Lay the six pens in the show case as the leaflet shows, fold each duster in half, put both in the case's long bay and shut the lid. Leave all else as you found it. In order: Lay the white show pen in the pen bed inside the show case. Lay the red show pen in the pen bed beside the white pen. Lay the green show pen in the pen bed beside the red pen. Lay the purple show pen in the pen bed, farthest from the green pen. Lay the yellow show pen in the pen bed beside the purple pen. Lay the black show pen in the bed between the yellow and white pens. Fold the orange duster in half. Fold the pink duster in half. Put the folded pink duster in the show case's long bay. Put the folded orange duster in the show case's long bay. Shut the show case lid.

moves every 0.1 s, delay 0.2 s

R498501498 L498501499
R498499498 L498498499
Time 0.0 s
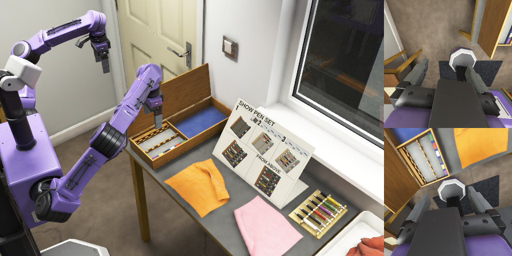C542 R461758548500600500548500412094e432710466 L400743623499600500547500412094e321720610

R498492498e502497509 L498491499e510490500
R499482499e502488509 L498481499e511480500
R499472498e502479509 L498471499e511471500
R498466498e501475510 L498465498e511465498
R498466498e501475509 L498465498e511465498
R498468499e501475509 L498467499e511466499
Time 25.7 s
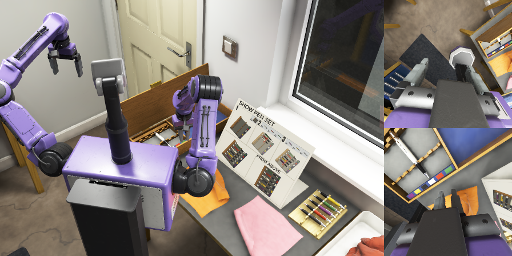C542 R495800562500600500597500524018e512689505 L375725581500600499598500481094e336701514

R577497440499538500500e525479455
R576498440499538500500e523482456
R576499439499539500500e521485458
R575499439499540499500e517488460
R575499438499540499500e515490462
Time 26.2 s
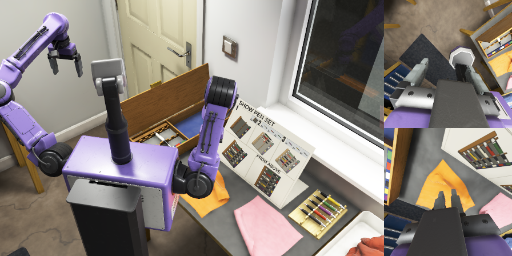C542 R523798540499600501597501477018e522679488 L375725581500600499598500481094e337701514

R574499438499541499500e511493466
R574500437499541499500e504494475
R573500436499542500500e500496484
R573501434499543499500e501498491
R572501434499544499500e503501500
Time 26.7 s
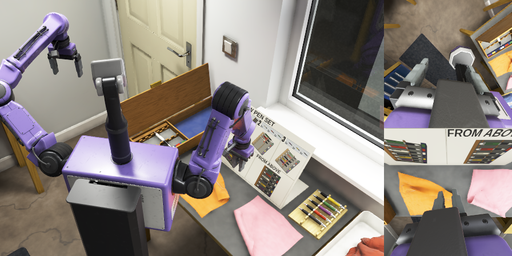C542 R550798517499600500574501432021e528676474 L375725581500600499598500481094e336701514

R571502432499545499500e505504510
R570503431499546499500e509509521
R569503432499546499500e515514529
R569504435499546499500e525518526
R570505442499547498500
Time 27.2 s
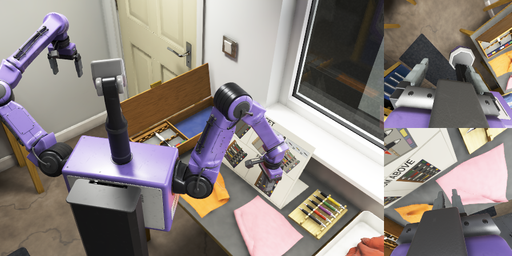C542 R575799493498600501526501403021e530676473 L375725581500600499598500481094e336701514

R571508450498547498500
R573512465498547499500
R575516481498546499500
R576522502499545499500
R573527517499542499500
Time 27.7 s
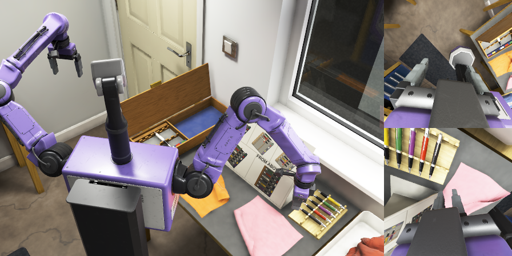C542 R600802474499600500467500406021e542684479 L375725581500600499598500481094e336701514

R559532522500534499500e540549512
R543532518500525499500e531541507
R525525511
R513514505
hold
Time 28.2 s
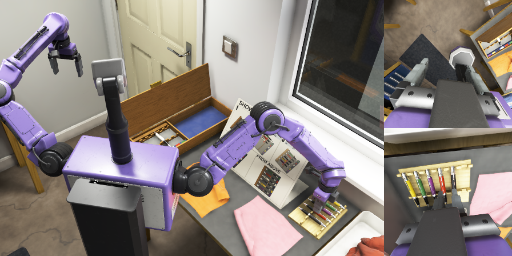C542 R623812478498600500428499431021e559702485 L375725581500600499598500481094e336701514

hold
hold
hold
R501507500
R501514501
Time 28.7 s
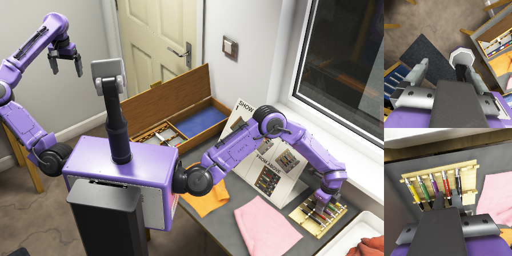C542 R625814479499600500425500433021e562705485 L375725581500600499598500481094e336701514

R501519501
R501520501500500499500
R501517500
R500513500
R500508500
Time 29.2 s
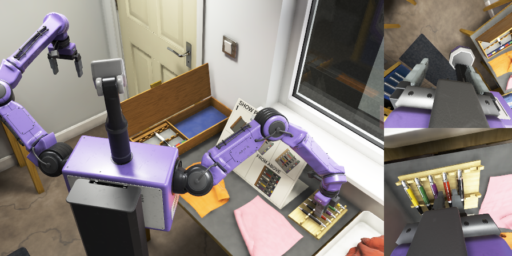C542 R626820479500600500425500433021e563708485 L375725581500600499598500481094e336701514

hold
hold
R500500500500500500487
hold
hold
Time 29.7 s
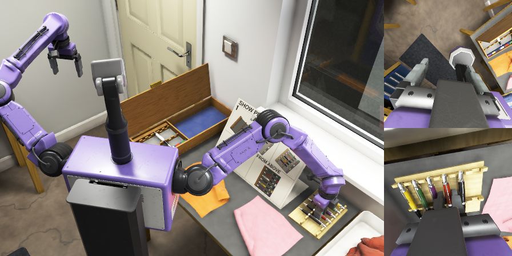C542 R626822479500600500425500433021e565710485 L375725581500600499598500481094e336701514

hold
hold
R500500500500500500495
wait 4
R500486500
R498471499
R492456496500496500500
R481449491500490500500
